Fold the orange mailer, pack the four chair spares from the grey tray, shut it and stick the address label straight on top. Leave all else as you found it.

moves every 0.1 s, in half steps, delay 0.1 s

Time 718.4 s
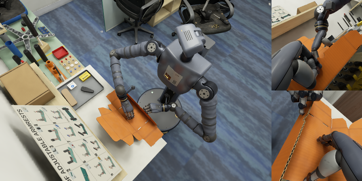C563 R511819365500600497556498417096t515488623i521605625m503608625r487607622l472605602e480769462 L538808364433574495574567506000t521456580i517454624m506457575r490460566l478461560e643782308

L476508478500500482500e468486481
Rm504495502 L501502492500502496500e499492494
L534492503499510508500i499494502
Rt502501500 L559486508500518516500
Rm504494502 L573492503500520518500
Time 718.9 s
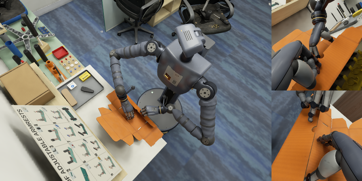C563 R511819365500600497556497417096t516487623i521605625m504608625r487607622l472605602e480769462 L539808361438579499579562501000t521456580i516448626m506457575r490460566l478461560e649777306

Rt502502500m503494502 L578500496502520518500
L578508492502520516500i500499500e591446507
Rt501503501m503493502 L571512491501518514500i499500500e566442499
L548510493501512508500i500503499e536460496
Rt500504501 L518506498i500503499
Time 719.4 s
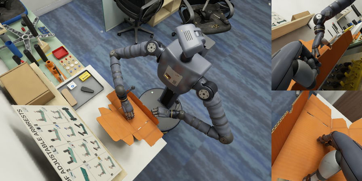C563 R511819365500600497556497417096t516488623i521605625m505608625r487607622l472605602e480769462 L558809360428569511568573489000t521456580i517449625m506457575r490460566l478461560e669764306

hold
Rm502493502
Rm502492501
Rt499503500
Rm502491502
